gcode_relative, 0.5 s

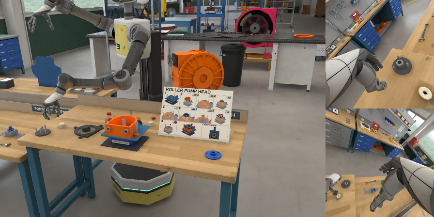R 673 58 1465, 0 0 -100, 100 0 0, 104, tips 9 -10 133, 25 112 135, 7 113 135, -11 113 131. L 735 258 976, -1 -1 -100, -99 -14 1, 44, tips 14 -21 134, 25 -81 136, 7 -81 136, -11 -43 71. Base. Camera 1055 2022 1638, -50 -79 -35, -84 54 -2

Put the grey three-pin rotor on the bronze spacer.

T1 G91 G1 X0.1 Y-0.9 Z0.0
T2 G91 G1 X53.5 Y-59.6 Z-38.4 A-0.1 B-0.1 C16.5 S43.6
